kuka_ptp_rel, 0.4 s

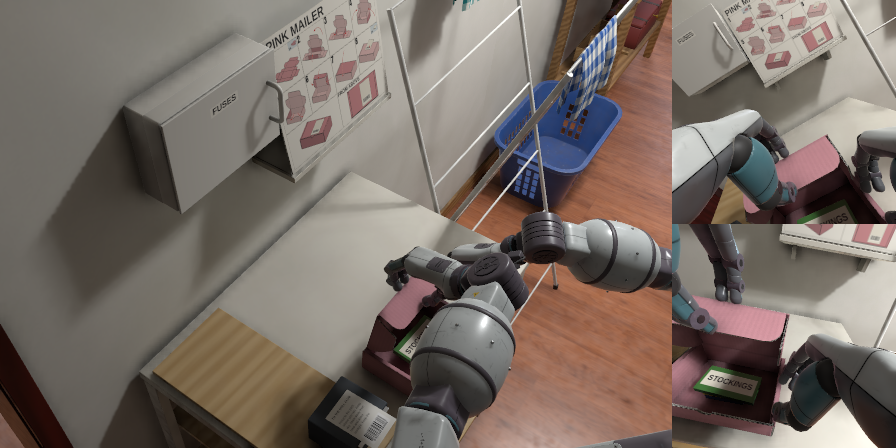R joints 22 28 -27 118 19 -73 54, 596 -94 863, 2 36 -93, 99 -14 -3, 30, tips 22 33 153, 29 84 154, 6 84 154. L joints 75 40 -86 122 13 -80 88, 638 24 980, 26 -7 -96, -96 0 -26, 42, tips 21 -27 153, 30 -89 155, 6 -90 154. Torso joints 544. Base. Camera 249 825 2094, 41 -55 -73, -80 -60 0

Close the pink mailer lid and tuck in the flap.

R: PTP_REL {A1 0.14, A2 -0.01, A3 0.04, A4 0.16, A5 -0.04, A6 -0.14, A7 0.03}
R: GRIP(38.8)
R: SET_thumb({thumb_x 0.0, thumb_y 1.2, thumb_z 0.9})
L: PTP_REL {A1 -3.05, A2 0.70, A3 -1.66, A4 2.06, A5 -4.66, A6 -0.42, A7 1.82}
L: GRIP(42.0)
L: SET_thumb({thumb_x 0.9, thumb_y -0.4, thumb_z 0.9})
SET_torso({t1 -0.8})
